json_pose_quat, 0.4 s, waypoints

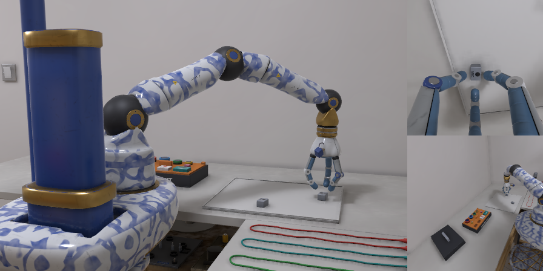R 461 -448 54, 0 1 -100, 63 77 1, 37, tips 0 -26 146, 23 13 147, -23 13 147. Base. Camera -862 -522 401, 93 32 -15, 33 -94 -1
{"arm": {"position": [0.461, -0.448, 0.054], "rotation": [0.003, -0.336, -0.942, -0.006], "gripper": 0.037, "thumb": [0.000, -0.026, 0.146], "index": [0.023, 0.013, 0.147], "middle": [-0.023, 0.013, 0.147]}, "base": [0.000, 0.000, 0.000]}

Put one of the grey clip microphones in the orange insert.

{"arm": {"position": [0.459, -0.446, 0.031], "rotation": [0.003, -0.332, -0.943, -0.006], "gripper": 0.036}}
